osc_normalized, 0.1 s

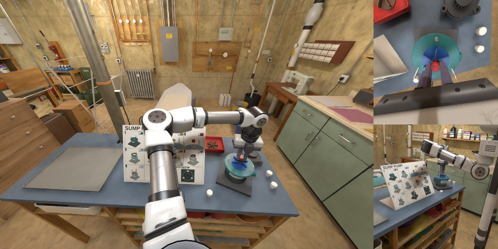R 655 -266 158, -1 0 -100, -18 -98 1, 21. Base. Camera 258 -1 629, 82 -1 -57, -1 -100 0

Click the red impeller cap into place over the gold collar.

[0.000, 0.000, -0.011, 0.000, -0.005, 0.000, 1.00, 0.000, 0.000, 0.000]
